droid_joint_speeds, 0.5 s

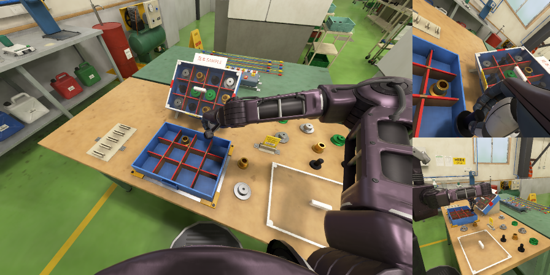R joints 100 36 -111 120 47 -52 72, 487 -11 118, 9 5 -99, 85 51 10, 13, tips 13 26 104, 20 52 105, 5 52 105, -9 35 48, -18 34 43. Torso joints 634. Base. Head 0 52. Camera 127 -2 528, 62 0 -79, 0 -100 0

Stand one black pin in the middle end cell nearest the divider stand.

[-0.12, -0.79, 0.15, -0.33, -0.02, -0.40, 0.40, 1.00, 0.000, 0.000, 0.000, 0.000, 0.000, 0.000, 0.000, 0.000, 0.000, 0.000, 0.000, 0.000, 0.000, 0.000, 0.000, 0.007, 0.000, 0.000, 0.000, 0.00, 0.00]
